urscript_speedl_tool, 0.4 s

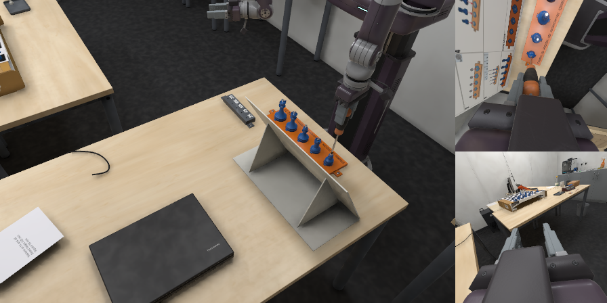R -65 688 1394, -99 9 9, 9 0 100, 50. L 355 713 781, 1 100 1, 77 -1 64, 31. Base. Camera 942, 0 75 67, 100 0 0

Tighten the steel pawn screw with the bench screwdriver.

speedl(in_tool([0.000, 0.000, 0.000, 0.00, 0.00, 0.00]), a=5) # right
rq_move(120) # right
speedl(in_tool([0.015, 0.005, -0.040, 0.00, 0.01, -1.00]), a=5) # left
rq_move(176) # left
set_base([0.000, 0.000, 0.000])
